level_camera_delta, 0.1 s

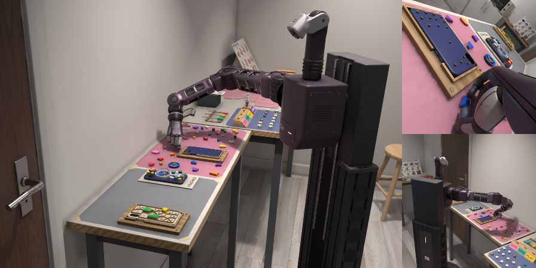R -77 675 1675, 0 100 0, 7 0 -100, 13, tips 14 21 91, 14 58 91, 6 36 62, -8 34 55, -18 33 50. Base. Camera 1500, 1 34 94, 100 -3 0

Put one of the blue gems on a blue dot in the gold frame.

R501506500500500500499t500500499i500500500m500500499r500500500l500500500
